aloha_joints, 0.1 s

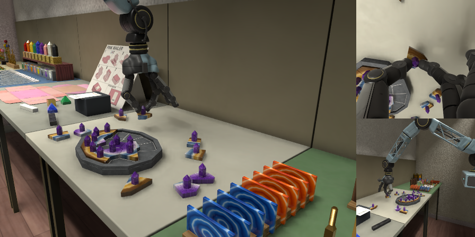R joints -20 55 -17 87 21 38 14, 819 117 937, 5 -1 -100, 94 -34 5, 10, tips 0 -18 175, 30 106 170, 0 15 178, -30 106 171. Torso joints 647. Base. Camera 279 -646 1171, 65 70 -29, 74 -68 1
[-0.350, 0.968, -0.291, 1.513, 0.360, 0.665, 0.248, 0.06, 0.000, -0.018, 0.175, 0.030, 0.106, 0.170, 0.000, 0.015, 0.178, -0.030, 0.106, 0.171, 0.647, 0.000, 0.000, 0.000]

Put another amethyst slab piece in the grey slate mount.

[-0.361, 0.913, -0.341, 1.669, 0.446, 0.599, 0.315, 0.00, 0.000, -0.005, 0.170, 0.030, 0.098, 0.175, 0.000, -0.006, 0.169, -0.030, 0.101, 0.174, 0.647, 0.000, 0.000, 0.000]
